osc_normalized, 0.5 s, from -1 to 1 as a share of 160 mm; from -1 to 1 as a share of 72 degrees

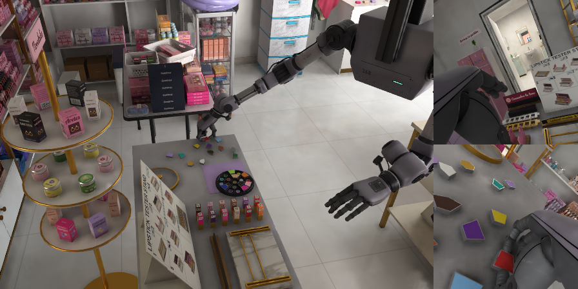R 358 -683 0, 0 0 -100, 95 -32 0, 13, tips 15 26 108, 22 63 109, 5 43 74, -11 40 66, -27 37 59. L 571 188 312, 43 -34 -84, -86 13 -49, 96, tips 15 12 123, 26 -105 124, 5 -106 125, -16 -106 122, -40 -102 103. Base. Camera 1370 534 1102, -54 -61 -58, -75 66 0

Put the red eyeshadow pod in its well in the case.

[0.049, 0.261, 0.235, -0.002, 0.001, -0.032, 1.00, -0.004, 0.032, -0.010, -0.007, -0.020, -0.008, 0.000, 0.000, -0.023, 0.000, 0.001, -0.031, 0.002, -0.004, -0.025, 0.000, 0.000, 0.000, 0.000, 0.000, 0.000, -1.00, 0.000, 0.000, 0.000, 0.000, 0.000, 0.000, 0.000, 0.000, 0.000, 0.000, 0.000, 0.000, 0.000, 0.000, 0.000, 0.000, 0.000, 0.000]
